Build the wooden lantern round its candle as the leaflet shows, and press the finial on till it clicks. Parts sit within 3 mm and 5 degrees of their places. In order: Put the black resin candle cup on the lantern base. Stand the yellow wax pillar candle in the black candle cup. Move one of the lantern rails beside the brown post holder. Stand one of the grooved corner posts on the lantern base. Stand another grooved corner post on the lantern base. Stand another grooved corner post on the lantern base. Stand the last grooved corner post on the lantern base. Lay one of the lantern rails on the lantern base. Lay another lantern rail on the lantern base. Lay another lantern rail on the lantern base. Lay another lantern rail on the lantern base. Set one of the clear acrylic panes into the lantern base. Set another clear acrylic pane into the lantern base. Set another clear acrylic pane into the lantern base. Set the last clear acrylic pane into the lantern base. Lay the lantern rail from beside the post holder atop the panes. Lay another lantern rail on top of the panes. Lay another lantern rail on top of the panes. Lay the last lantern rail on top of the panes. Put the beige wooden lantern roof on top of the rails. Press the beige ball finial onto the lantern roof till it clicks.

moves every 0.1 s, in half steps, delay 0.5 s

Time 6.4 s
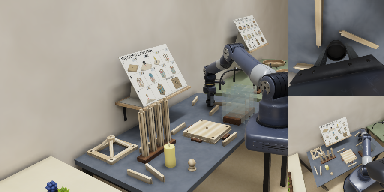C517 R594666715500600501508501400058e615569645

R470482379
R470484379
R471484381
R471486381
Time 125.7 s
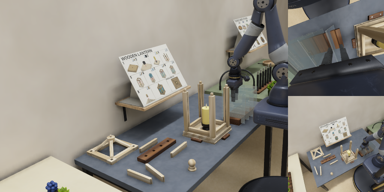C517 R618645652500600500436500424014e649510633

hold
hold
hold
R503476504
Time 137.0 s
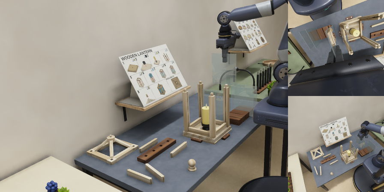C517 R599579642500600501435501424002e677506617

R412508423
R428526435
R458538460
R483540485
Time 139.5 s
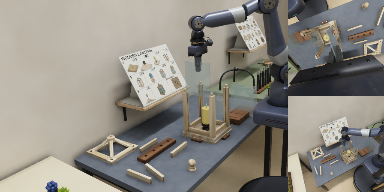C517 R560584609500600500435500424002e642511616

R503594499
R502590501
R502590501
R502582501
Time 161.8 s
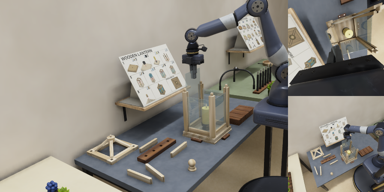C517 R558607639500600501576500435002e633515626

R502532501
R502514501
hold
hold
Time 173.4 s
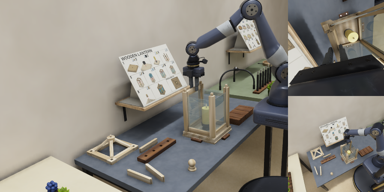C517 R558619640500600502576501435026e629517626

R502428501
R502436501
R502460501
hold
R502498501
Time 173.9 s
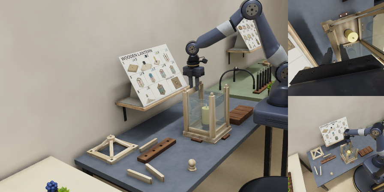C517 R558612640500600502576501435026e632516626

hold
hold
hold
B500505500
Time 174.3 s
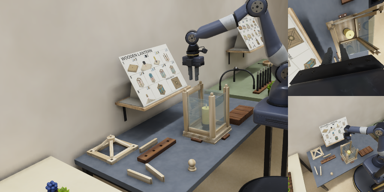C517 R558604640500600502576501435026e635514625

B500513500
B500522500
B500530500
B500538500
B500546500
B500552500
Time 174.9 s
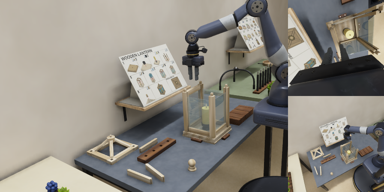C517 R557604638500600501576501435026e633514623

B500558500
B500562500
B500566500
B500568500
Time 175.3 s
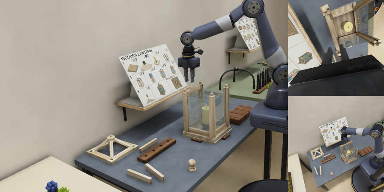C517 R548604628500600501576501435026e623514611

B500568500
B500567500
B500566500
B500564500
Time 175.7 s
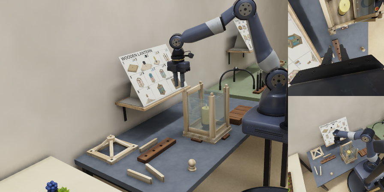C517 R531604608500600501576501435026e605514591

B500559500
B500554500
B500549500
B500542500
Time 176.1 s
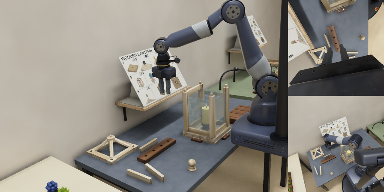C517 R511604585500600502576501435026e585514568

B500533500
B500524500
B500516500
B500507500
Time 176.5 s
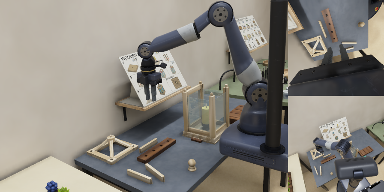C517 R494604566500600502576501435026e570514549

hold
hold
R504510493500512500514
R507526486500528500500
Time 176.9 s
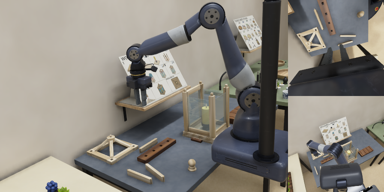C517 R486604555500600502576501435026e562514541

R512542481500546500500
R516552474499560502500
R516560470499566502500
R518562469500570500500
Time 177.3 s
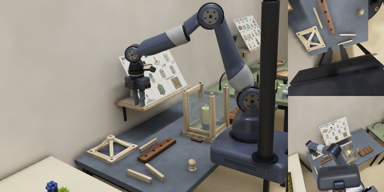C517 R485604555500600502575501434026e562514540

R518562469500572500500
R518562469499570502500
R517564471499570502500
R516562470499570502500
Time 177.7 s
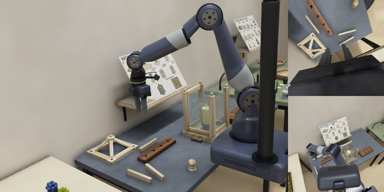C517 R488616549500600501540501408040e560515539

R517562468499572502500
R517564468499572502500
R518566469500570500500
R518572469500568500500
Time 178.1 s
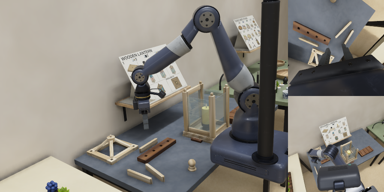C517 R491630542500600501486501401040e555517537

R515578476499556502500
R510580485499540502500
R505566494499520502500
R503546499
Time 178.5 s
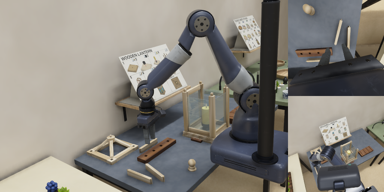C517 R494643535500600501442501418040e548522534

R502522501
R502504501500500500500
R502498501
hold
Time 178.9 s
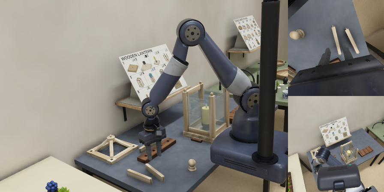C517 R496662531500600501416500446040e537530532

hold
hold
hold
R500498500
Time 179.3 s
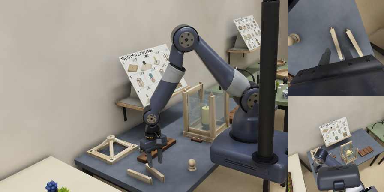C517 R496665531500600501416500446040e535532532

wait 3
R499526497
R497550496
R498552499
R502538501
R504520502
R502506501
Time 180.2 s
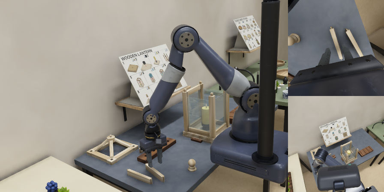C517 R496667530500600501416500446040e534534531

hold
hold
R503498499500500500460
hold
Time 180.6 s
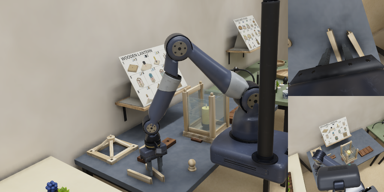C517 R495676530500600501416500446040e528540531

hold
hold
hold
hold
hold
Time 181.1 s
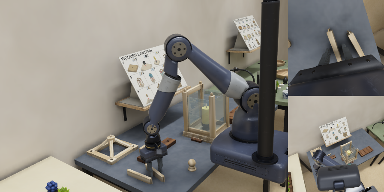C517 R496676530500600501416500446026e528540531

hold
hold
hold
R502474501
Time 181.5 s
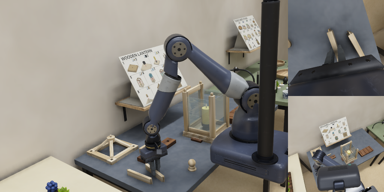C517 R496676530500600501416500446013e528540531

R504448505
R521426524500498500500
R540414548500494500500
R555412567500492500500
R566418577502492501500
R570424581502492501500
R571426584503492499500
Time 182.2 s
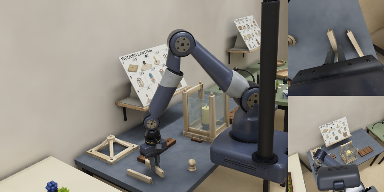C517 R497666532500600501416500445013e535532533

R572424587503492499500
R570426586503490499500
R572426587503490499500
R573428585503492499500
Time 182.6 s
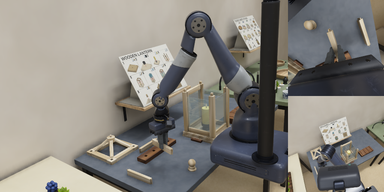C517 R511648548498600501420499440013e555518541

R572426587503492499500
R572424587503490499500
R570424586503490499500
R570426586503492499500
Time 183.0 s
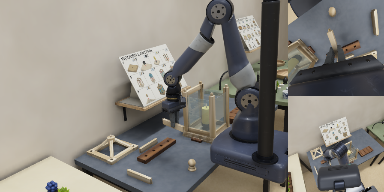C517 R528630569498600502425500434013e577509543

R570428586502492501500
R569432585502490501500
R562454577501492498500
R549482561501494498500
